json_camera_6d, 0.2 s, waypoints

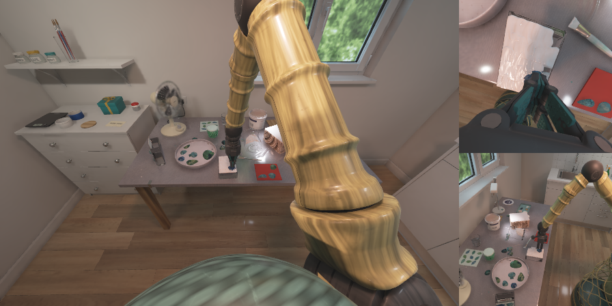R 16 55 898, -1 74 67, 100 -5 7, 0. Base. Head -24 42. Camera 1489, 0 -74 -67
{"arm": {"position": [0.016, 0.055, 0.898], "rotation": [-0.081, -0.667, 0.741, 0.997, -0.046, 0.068], "gripper": 0.000}, "base": [0.000, 0.000, 0.000], "head": [-0.418, 0.732]}

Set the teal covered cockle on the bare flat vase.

{"arm": {"position": [0.017, 0.053, 0.897], "rotation": [-0.082, -0.667, 0.741, 0.997, -0.047, 0.067], "gripper": 0.000}, "base": [0.000, 0.000, 0.000], "head": [-0.418, 0.732]}
